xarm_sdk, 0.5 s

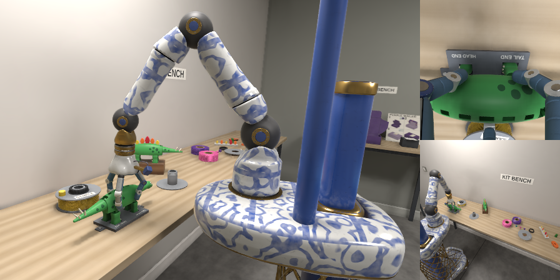R 464 49 71, 5 -1 -100, 69 73 3, 69, tips 0 -43 147, 35 22 146, -38 20 148. Base. Camera 56 758 434, 19 -96 -20, -98 -21 6
arm.set_servo_cartesian([464.4, 48.6, 70.8, 178.5, 2.5, 136.6])
arm.set_gripper_position(413)
arm.move_thumb(0.0, -42.7, 146.5)
arm.move_index(35.4, 22.3, 146.2)
arm.move_middle(-37.8, 20.5, 148.0)
base.move(0.0, 0.0, 0.0)

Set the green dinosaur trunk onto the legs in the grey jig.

arm.set_servo_cartesian([465.0, 48.8, 60.7, 178.5, 2.6, 136.6])
arm.set_gripper_position(325)
arm.move_thumb(0.0, -33.1, 144.7)
arm.move_index(20.1, 17.6, 142.6)
arm.move_middle(-17.5, 9.5, 142.7)
